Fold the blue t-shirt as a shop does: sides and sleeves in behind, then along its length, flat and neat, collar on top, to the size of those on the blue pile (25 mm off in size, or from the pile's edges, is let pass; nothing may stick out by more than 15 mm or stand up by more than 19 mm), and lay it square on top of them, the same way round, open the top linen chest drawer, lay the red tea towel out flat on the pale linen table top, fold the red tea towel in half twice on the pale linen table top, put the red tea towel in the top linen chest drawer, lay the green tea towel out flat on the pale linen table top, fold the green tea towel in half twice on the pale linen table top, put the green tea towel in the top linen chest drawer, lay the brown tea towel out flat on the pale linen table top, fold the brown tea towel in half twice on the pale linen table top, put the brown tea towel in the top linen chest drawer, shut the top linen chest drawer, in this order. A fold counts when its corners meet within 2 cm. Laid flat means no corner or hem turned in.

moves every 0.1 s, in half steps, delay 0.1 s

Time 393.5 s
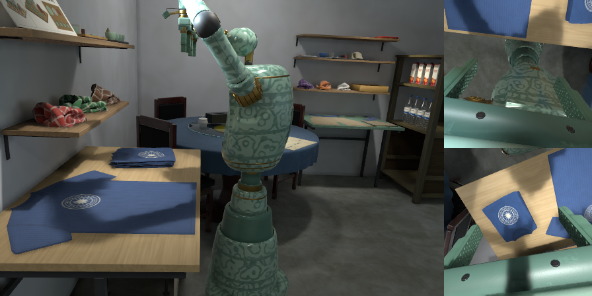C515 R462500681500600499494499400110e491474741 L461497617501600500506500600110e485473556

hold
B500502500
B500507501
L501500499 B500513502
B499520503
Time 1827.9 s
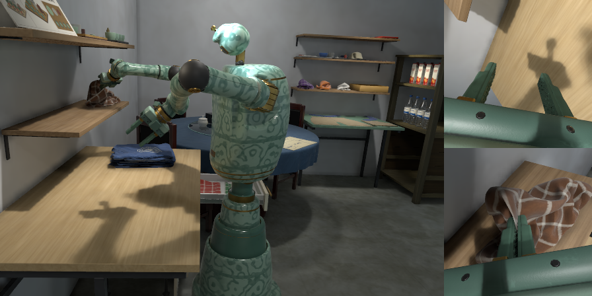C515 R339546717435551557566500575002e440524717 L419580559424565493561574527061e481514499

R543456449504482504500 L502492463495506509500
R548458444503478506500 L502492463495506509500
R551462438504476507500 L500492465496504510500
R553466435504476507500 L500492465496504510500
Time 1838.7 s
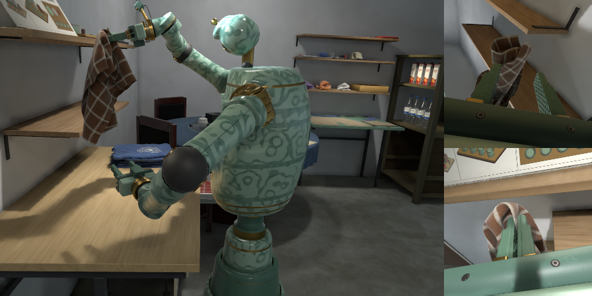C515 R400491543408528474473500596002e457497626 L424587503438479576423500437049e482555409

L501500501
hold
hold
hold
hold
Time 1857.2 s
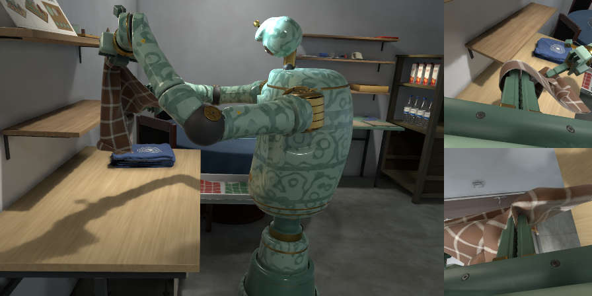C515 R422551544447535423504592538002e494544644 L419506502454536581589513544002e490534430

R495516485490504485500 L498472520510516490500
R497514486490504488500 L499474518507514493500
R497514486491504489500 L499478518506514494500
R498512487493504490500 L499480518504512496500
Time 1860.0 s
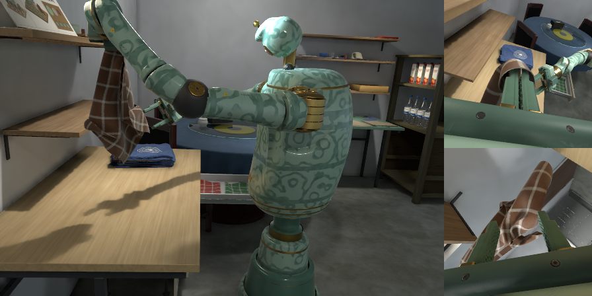C515 R434560560440528425557581485056e512552657 L418496512481531593598500520002e482524446

R510504510483508481500
R507504504478508479500
R506504503477508478500
R504504501478508479497
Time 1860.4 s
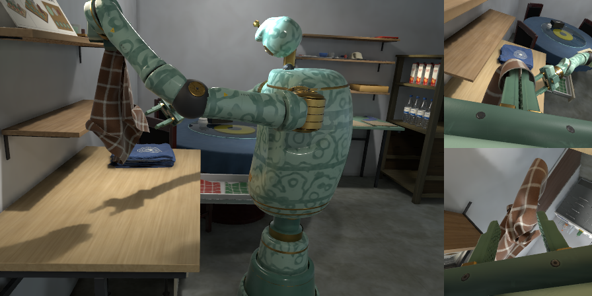C515 R435562561440526425567568470053e515554658 L418496512481531593598500520002e482524446

R504502501478508479500
R504504501477506478500
R506504503477506478500
R506504503478508479496
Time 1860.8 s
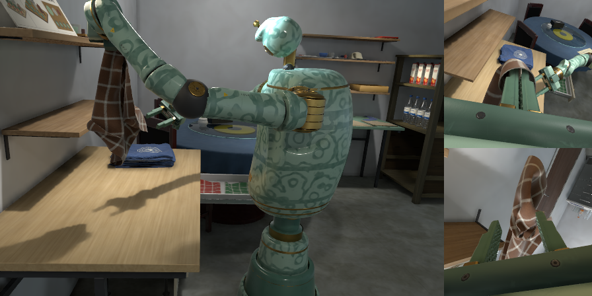C515 R436562561439523424574551456050e517556658 L418496512481531593598500520002e482524446

R504506501480508478500
R503506500480508478500
R503504500477508478500
R504504501477508478496
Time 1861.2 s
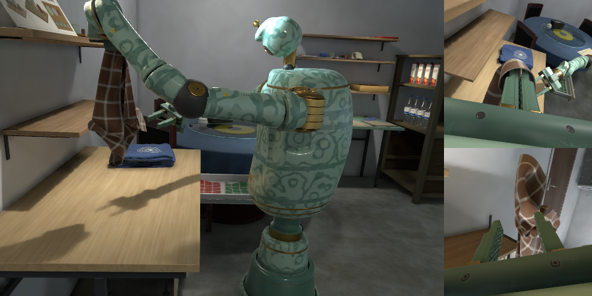C515 R436564562438521424578530444046e518560657 L418496512481531593598500520002e482524446

R503506503478508479500
R501506501478508479500
R500506500478508479500
R501506499480506481500
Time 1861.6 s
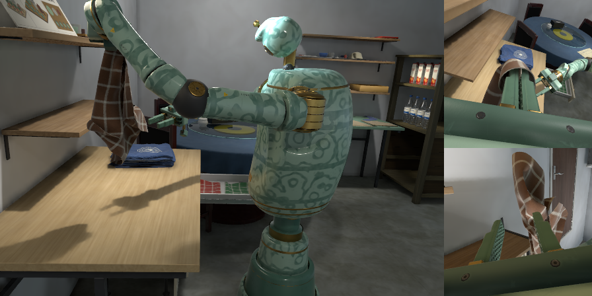C515 R437565562436518425577508437042e520564656 L418496512481531593598500520002e482524446

R500504500487504488500
R501500501496502496497
R501498501500500500497
hold
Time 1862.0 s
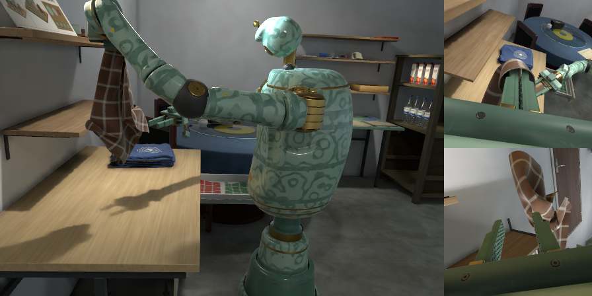C515 R437566562436517425576500435039e521566656 L418496512481531593598500520002e482524446

R501500499
hold
hold
hold
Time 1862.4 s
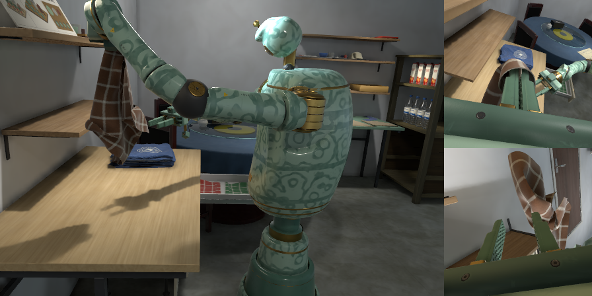C515 R437566562436517425576500435039e521566656 L418496512481531593598500520002e482524446

hold
hold
L501498501
hold
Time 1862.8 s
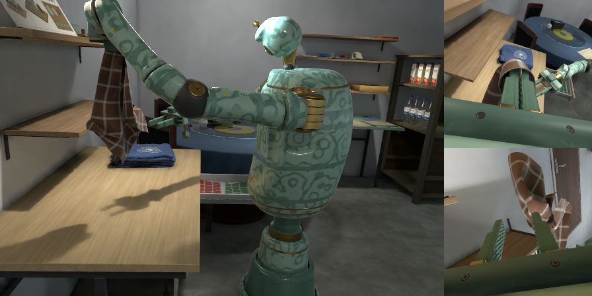C515 R437566562436517425576500435039e521566656 L418496513481531593598500520002e482524446

hold
hold
hold
hold
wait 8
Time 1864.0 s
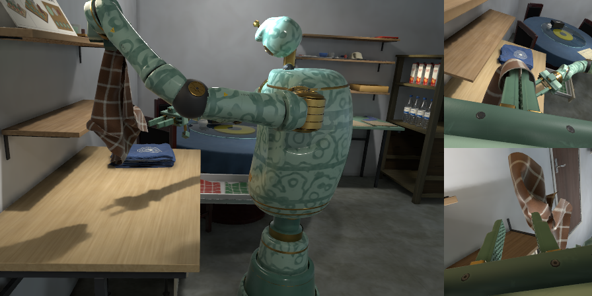C515 R437566562436517425576500435039e521566656 L418496513481531593598500520002e482524446

hold
hold
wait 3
R501508501500498500500 L506506500492504506500
R503516503500494500500 L507514501483510512500
